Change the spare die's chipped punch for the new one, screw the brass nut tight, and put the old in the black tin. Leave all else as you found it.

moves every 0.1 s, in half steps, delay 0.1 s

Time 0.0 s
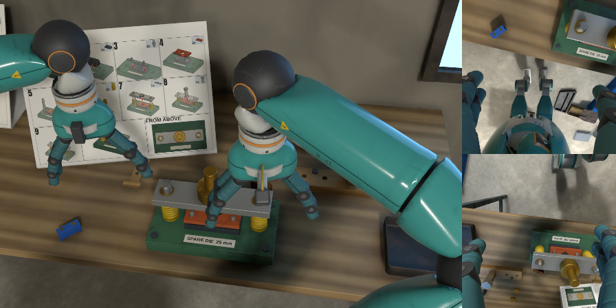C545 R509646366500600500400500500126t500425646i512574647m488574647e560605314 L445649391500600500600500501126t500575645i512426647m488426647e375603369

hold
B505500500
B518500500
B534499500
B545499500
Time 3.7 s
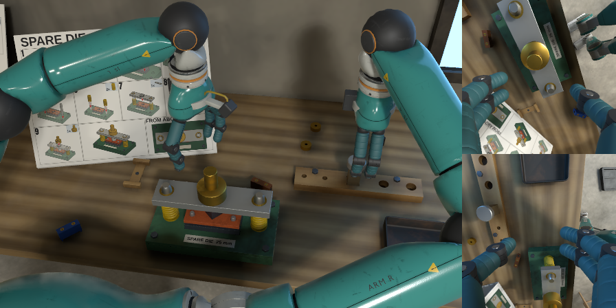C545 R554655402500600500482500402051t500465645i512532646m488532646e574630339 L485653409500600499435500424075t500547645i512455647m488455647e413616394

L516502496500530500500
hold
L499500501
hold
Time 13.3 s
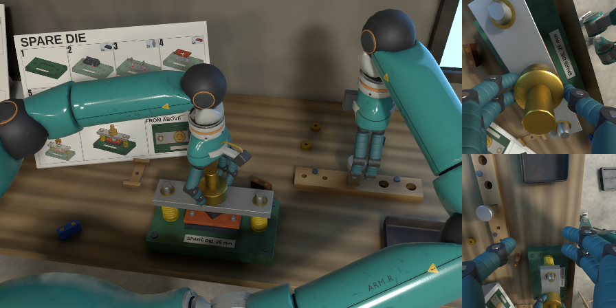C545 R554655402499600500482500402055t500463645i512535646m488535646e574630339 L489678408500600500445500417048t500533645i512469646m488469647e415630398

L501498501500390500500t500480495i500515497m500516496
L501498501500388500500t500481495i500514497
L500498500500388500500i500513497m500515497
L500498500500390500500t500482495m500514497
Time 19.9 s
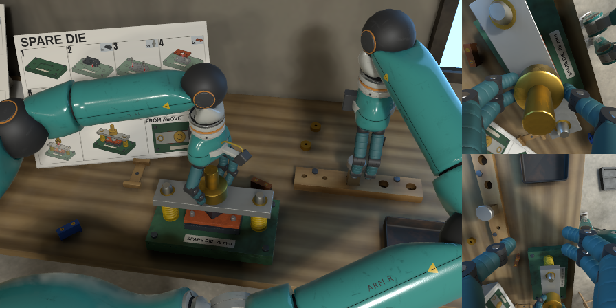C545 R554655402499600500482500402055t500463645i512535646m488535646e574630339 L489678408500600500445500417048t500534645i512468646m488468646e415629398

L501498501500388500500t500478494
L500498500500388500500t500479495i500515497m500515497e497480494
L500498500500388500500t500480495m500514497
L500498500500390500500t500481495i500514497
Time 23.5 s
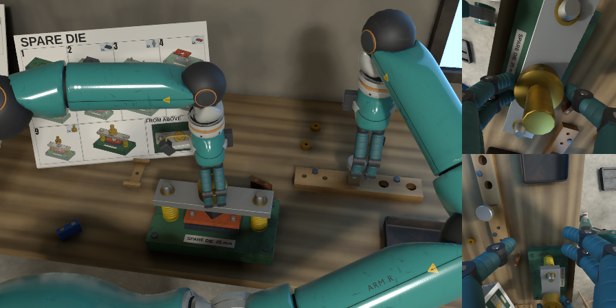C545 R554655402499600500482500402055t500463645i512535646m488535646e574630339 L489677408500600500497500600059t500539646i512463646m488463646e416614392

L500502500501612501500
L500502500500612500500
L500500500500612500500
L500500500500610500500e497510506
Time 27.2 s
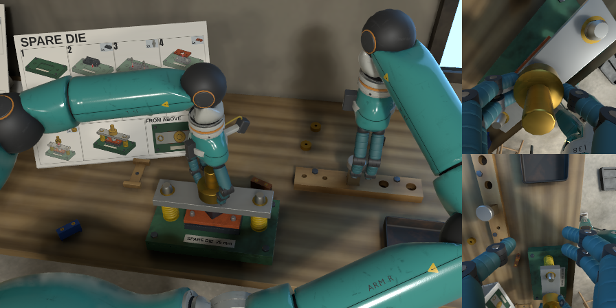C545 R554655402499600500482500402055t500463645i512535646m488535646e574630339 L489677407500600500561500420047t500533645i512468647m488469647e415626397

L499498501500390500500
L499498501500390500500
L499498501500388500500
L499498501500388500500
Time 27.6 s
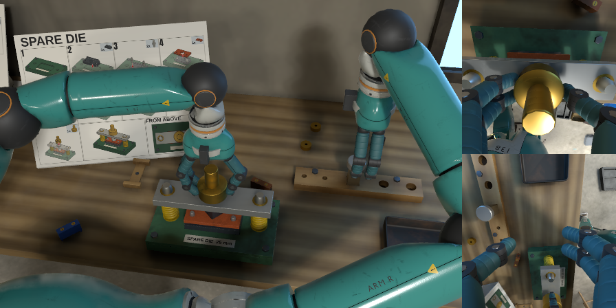C545 R554655402499600500482500402055t500463645i512535646m488535646e574630339 L489677408500600500600500492047t500533645i512469647m488469647e415622396

L499498501500390500500
L499498501501388499500
L497498500501388499500e500472489
L497498500500390500500
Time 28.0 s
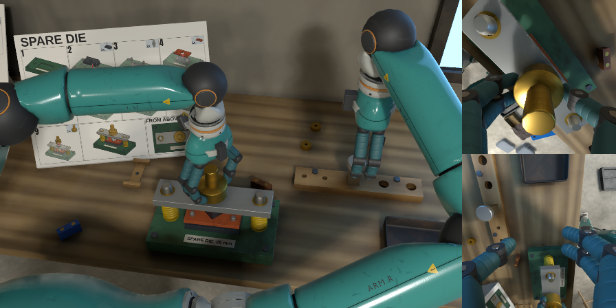C545 R554655402499600500482500402055t500463645i512535646m488535646e574630339 L489677408500600500572500569047t500533645i512469647m488469647e415619394

L499498499500390500500
L499498499500388500500
L499498499500388500500
L499498499500388500500
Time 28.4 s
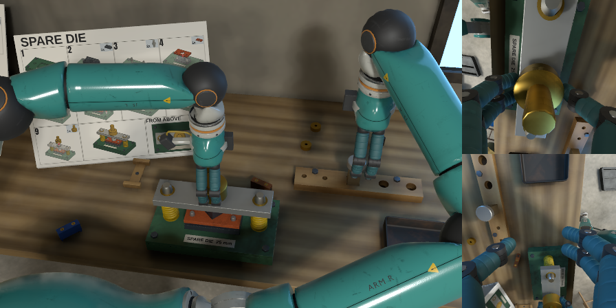C545 R554655402499600500482499402055t500463645i512535646m488535646e574630339 L489677408500600500497500600047t500533645i512469647m488469647e416614391

L499500499500390500500
L499500499500390500500
L500498497500396500500e508476479
L500492497500438500500
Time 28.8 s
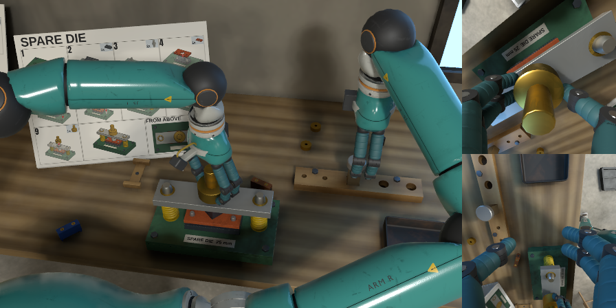C545 R554655402499600500482499402055t500463645i512535646m488535646e574630339 L489677408500600500423500564047t500533645i512469647m488469647e417610388

L500488497500478500500
hold
L500492500
hold
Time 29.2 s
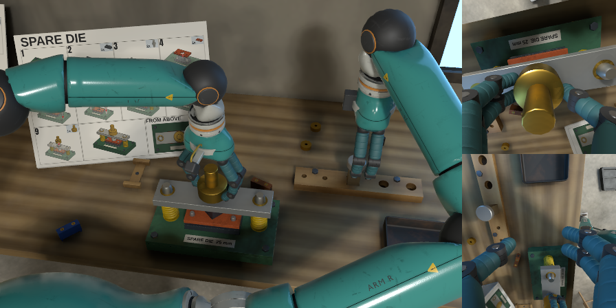C545 R554655402499600500482500402055t500463645i512535646m488535646e574630339 L489676407500600500408500540047t500533645i512468647m488469647e418607386

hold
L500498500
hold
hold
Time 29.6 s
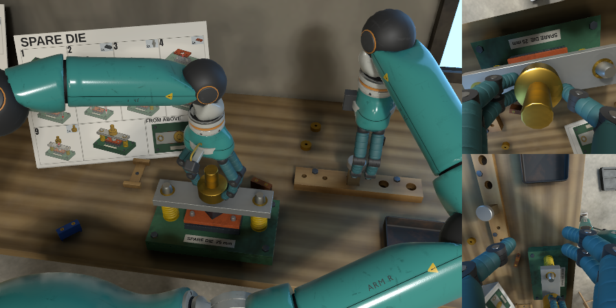C545 R554655402499600500482500402055t500463645i512535646m488535646e574630339 L489676408500600500408500540047t500533645i512469647m488469647e418607386

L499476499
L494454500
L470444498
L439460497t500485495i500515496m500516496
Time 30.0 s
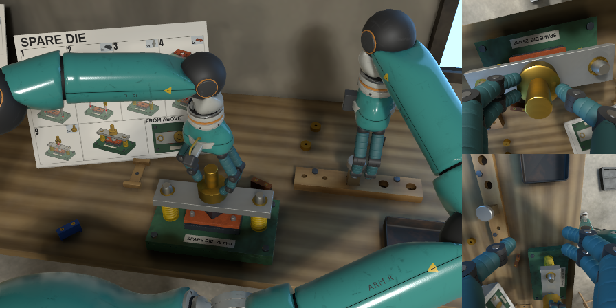C545 R554655402499600500482499402055t500463645i512535646m488535646e574630339 L488671408500600500408500540024t500519642i512478645m488478645e417605385

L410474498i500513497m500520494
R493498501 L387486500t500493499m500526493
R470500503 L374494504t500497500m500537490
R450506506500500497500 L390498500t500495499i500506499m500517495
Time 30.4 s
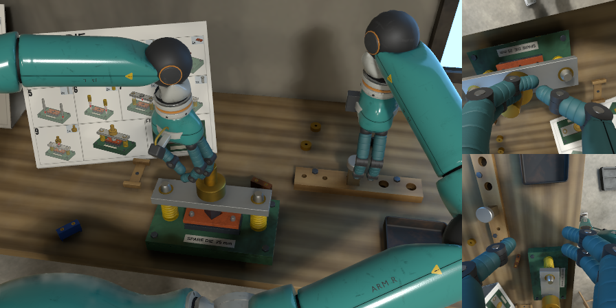C545 R554655402499600500481500402055t500463645i512535646m488535646e574630339 L472665406500600500409500540000t500505637i512493641m488483645e400597387

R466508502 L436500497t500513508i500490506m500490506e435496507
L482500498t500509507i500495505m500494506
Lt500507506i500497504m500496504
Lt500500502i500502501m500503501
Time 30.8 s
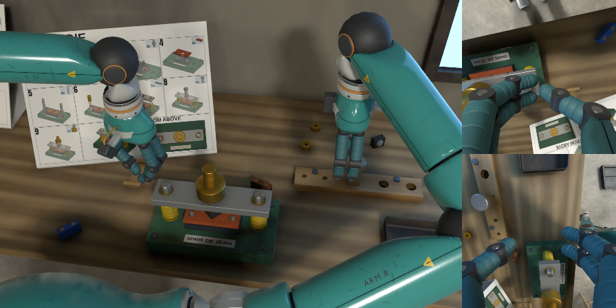C545 R547656403501600500482500402055t500463645i512535646m488535646e573628340 L457664406501600500408501540006t500511643i512489645m488488646e385595388

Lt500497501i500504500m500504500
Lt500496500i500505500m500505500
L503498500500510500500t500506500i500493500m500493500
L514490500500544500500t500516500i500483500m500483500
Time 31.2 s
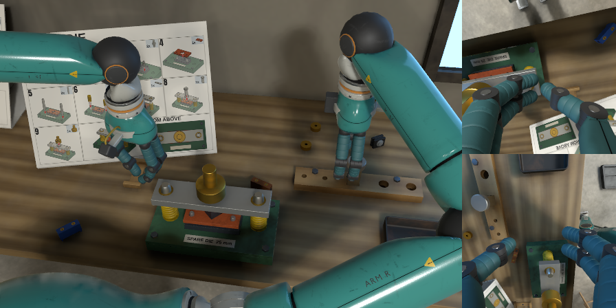C545 R547656403500600500481500402055t500463645i512535646m488535646e573628340 L457664406500600500408500540001t500510646i512492646m488492646e386595388

L525484501500574500500t500522500i500477500m500477500e515534527
L530480502500584500500t500524500i500477500m500477500e519540529
L531480504500588500500i500482500m500482500
L531484501500588500500
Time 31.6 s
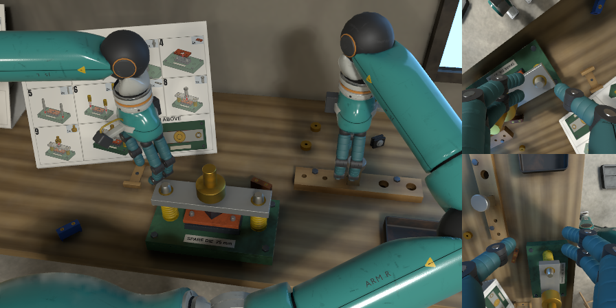C545 R547656403500600500481500402055t500463645i512535646m488535646e573628340 L462661406500600500436500577043t500531646i512471647m488471647e389600392

L533486499501588499500
L534488501500588500500
L532492502500588500500
L534496501500588500500
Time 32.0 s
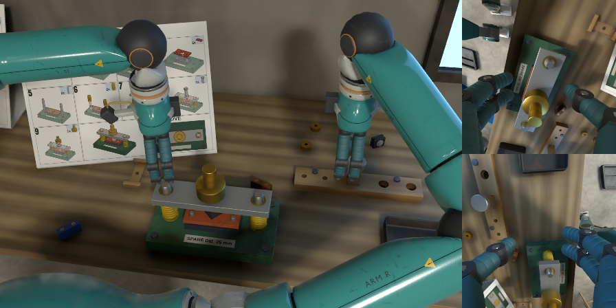C545 R547656403500600500481500402055t500463645i512535646m488535646e573628340 L469658407500600499498501600062t500540646i512461647m488461647e396606394

L535498500501588499500e535510497
L537500501501588499500e538508494
L537500501500588500500
L535500502500588500500
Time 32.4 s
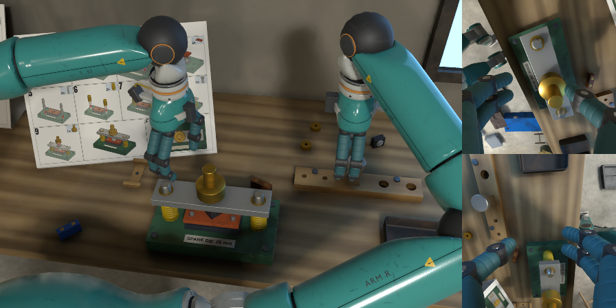C545 R547656403500600500481500402055t500463645i512535646m488535646e573628340 L477657407501600500561500579062t500540646i512461646m488461647e404609394

L535500502501588499500
L534502501501590499500
L530510499500582500500
L523520501501558501500
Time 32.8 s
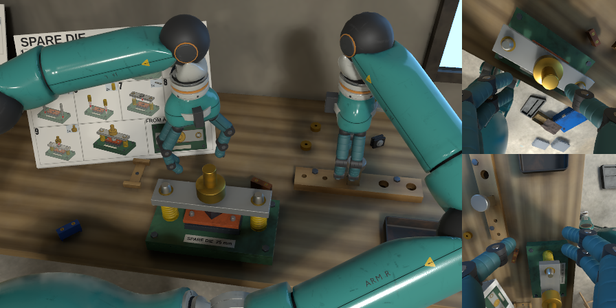C545 R547656403500600500481500402055t500463645i512535646m488535646e573628340 L485657407500600499597500524062t500540646i512461646m488461647e413614393

L517530500501536499500
L508540500501516499500
L501548501
L500550500500500500500
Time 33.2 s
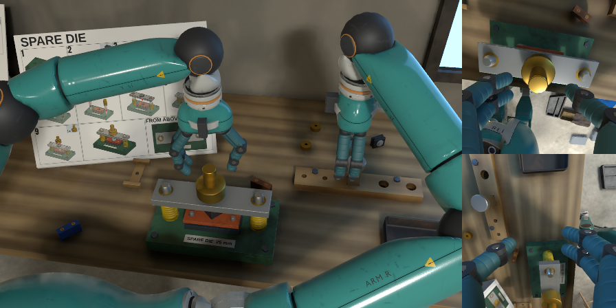C545 R547656403500600500481500402055t500463645i512535646m488535646e573628340 L488663407500600500600500493062t500540646i512461646m488461647e416618394

L500548500
L500546500
L500536500
L500520500
